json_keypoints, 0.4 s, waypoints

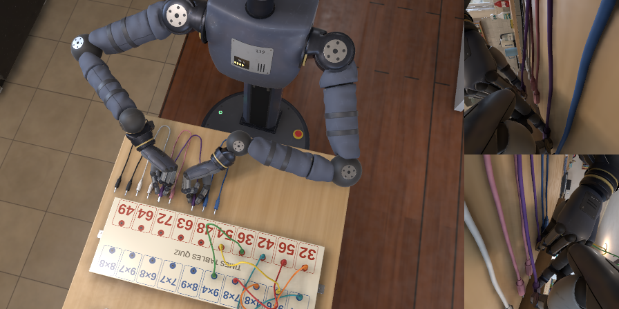R 539 -144 33, 81 10 -57, -9 99 5, 1, tips 14 35 125, 16 57 126, 6 44 65, -10 41 59, -21 41 53. L 531 -49 11, 82 8 -57, -13 99 -5, 0, tips 14 -35 124, 16 -57 126, 7 -43 73, -10 -40 65, -21 -39 59. Base. Camera 842 189 1291, -35 -13 -93, -31 95 -1
{"right": {"points": [441.8, -156.3, 101.5, 540.4, -154.1, 32.3, 538.5, -133.5, 33.3], "thumb": [13.8, 35.1, 124.7], "index": [15.8, 57.3, 126.2], "middle": [6.3, 44.2, 65.5], "ring": [-9.8, 41.0, 58.8], "little": [-21.3, 41.1, 53.0]}, "left": {"points": [432.9, -58.8, 79.3, 529.7, -39.0, 10.4, 532.4, -59.1, 11.5], "thumb": [13.9, -35.0, 124.1], "index": [15.8, -57.2, 126.1], "middle": [6.6, -43.3, 73.2], "ring": [-10.2, -40.3, 65.3], "little": [-21.3, -39.1, 58.6]}, "base": [0.0, 0.0, 0.000]}

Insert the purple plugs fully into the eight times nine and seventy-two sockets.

{"right": {"points": [443.1, -156.3, 110.9, 540.8, -153.7, 40.6, 539.1, -133.8, 41.8], "thumb": [14.9, 43.2, 122.5], "index": [16.9, 49.9, 123.8], "middle": [6.3, 44.1, 65.6], "ring": [-9.9, 40.6, 59.0], "little": [-20.9, 40.5, 53.2]}, "left": {"points": [435.3, -57.5, 89.3, 530.9, -37.7, 18.8, 533.8, -57.5, 20.0], "thumb": [16.6, -47.8, 119.8], "index": [18.6, -43.0, 120.7], "middle": [6.6, -43.4, 68.2], "ring": [-10.1, -40.1, 61.3], "little": [-20.2, -40.0, 54.5]}}
